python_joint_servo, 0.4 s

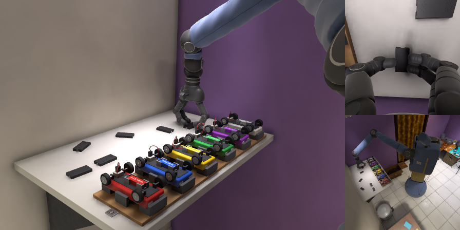R joints 28 115 -71 81 -52 26 110, 234 -1067 808, -1 -1 -100, 77 -63 0, 25, tips 0 -26 159, 15 22 160, -15 22 160. Torso joints 589. Base. Camera 356 109 1231, -4 -95 -31, -100 3 3
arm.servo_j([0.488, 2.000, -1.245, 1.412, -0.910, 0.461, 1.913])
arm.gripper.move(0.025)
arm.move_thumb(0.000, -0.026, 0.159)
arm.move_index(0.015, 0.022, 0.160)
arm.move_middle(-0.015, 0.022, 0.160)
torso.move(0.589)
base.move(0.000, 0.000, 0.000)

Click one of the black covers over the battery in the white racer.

arm.servo_j([0.487, 2.004, -1.243, 1.413, -0.912, 0.464, 1.911])
arm.gripper.move(0.009)
arm.move_thumb(0.000, -0.022, 0.158)
arm.move_index(0.015, 0.018, 0.159)
arm.move_middle(-0.015, 0.018, 0.159)
